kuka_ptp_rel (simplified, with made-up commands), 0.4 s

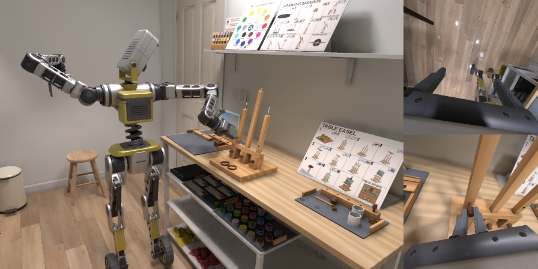R joints 83 125 115 100 -45 -102 25, -385 -444 159, -19 -79 -58, -90 -10 42, 14. L joints -20 126 35 105 125 -90 32, 382 315 329, 0 0 -100, 0 -100 0, 110. Torso joints 465. Base. Camera -1531 487 612, 81 -51 -29, -53 -85 3

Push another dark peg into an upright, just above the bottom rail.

R: PTP_REL {A1 0.00, A2 -1.18, A3 0.27, A4 -0.50, A5 0.72, A6 1.24, A7 1.01}
R: GRIP(0.0)
